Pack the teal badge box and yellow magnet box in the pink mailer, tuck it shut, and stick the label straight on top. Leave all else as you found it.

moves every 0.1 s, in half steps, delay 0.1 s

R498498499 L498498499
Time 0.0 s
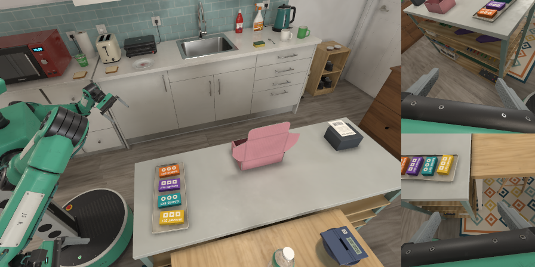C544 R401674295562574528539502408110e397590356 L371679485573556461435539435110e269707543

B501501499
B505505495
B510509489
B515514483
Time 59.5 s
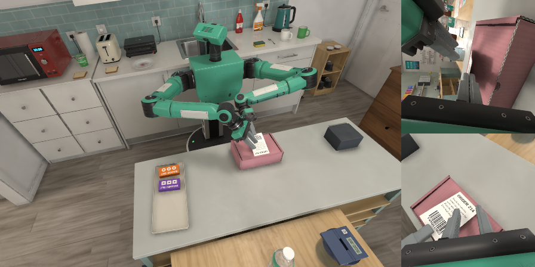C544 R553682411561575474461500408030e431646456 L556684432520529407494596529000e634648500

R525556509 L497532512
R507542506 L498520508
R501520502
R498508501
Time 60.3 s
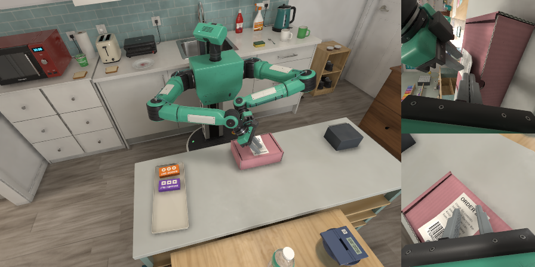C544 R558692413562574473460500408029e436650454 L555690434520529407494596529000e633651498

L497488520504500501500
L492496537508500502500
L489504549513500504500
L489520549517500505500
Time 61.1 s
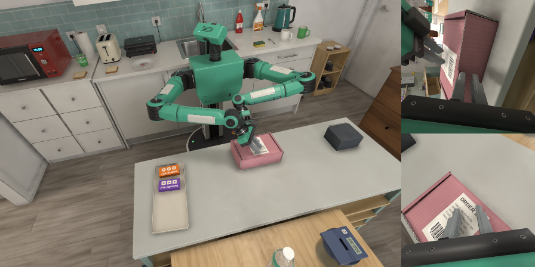C544 R558692413562574473460500408029e436651454 L553699443519545413490589544012e633654498

R496508515 L502508492502500501500
R491508531
R489508547 L501500498
R489510555e484490506
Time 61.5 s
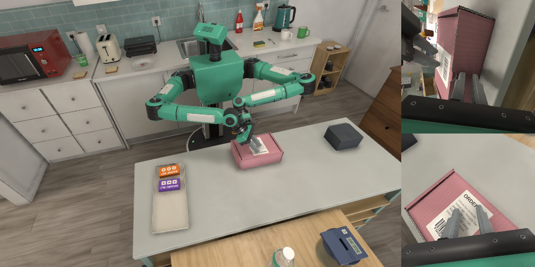C544 R557692416562574472460499409031e435650455 L554701442518547414490588546012e634656498

R488508557 Le502496501
R488508559
R487508556
R488508551
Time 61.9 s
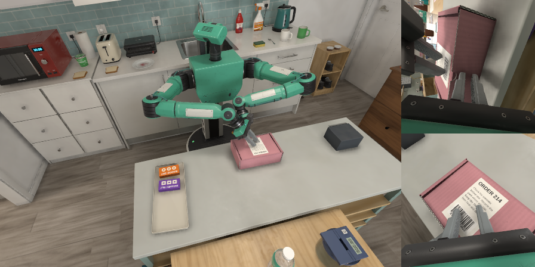C544 R555692427562573472460499409031e431647456 L554701442518547414490588546012e634655498

R493508533
hold
hold
hold
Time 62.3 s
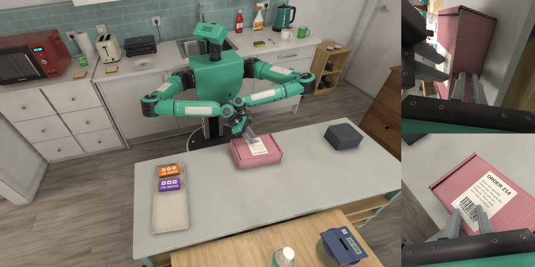C544 R554693431562574472460499409030e429646457 L554701442518547414490588546012e634655498

R484466504504500501540 L504474532
R465430501504500501540 L510450563
R438416493500500500540 L531432569
R418432488500500500540 L554430552500500500540
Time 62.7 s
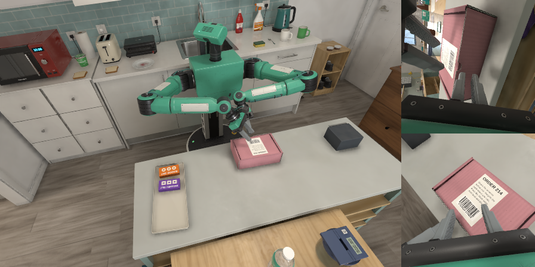C544 R549684431562574473460500409061e426644458 L555695450518547414490588546012e635652499

R407442483500500500540e422494535 L569432542500500500540e574462578
R405444482e425494537 L577436538500500500540e574466591
R405442484e429500539 L584442534500500500540
R413446484e441504534 L586454526500500500540
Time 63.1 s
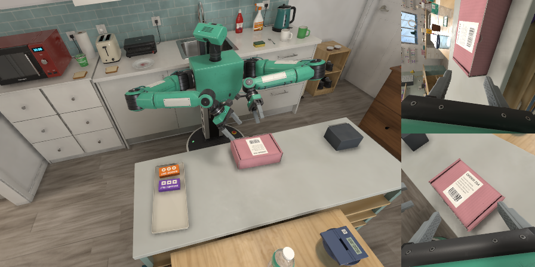C544 R529671428562574473460500409110e409642466 L570681458518547414490588546072e650644515

R447468489e465500521 L556474515500498500527
R482488497e492498506
Re503504497 L500500500501500498500
hold
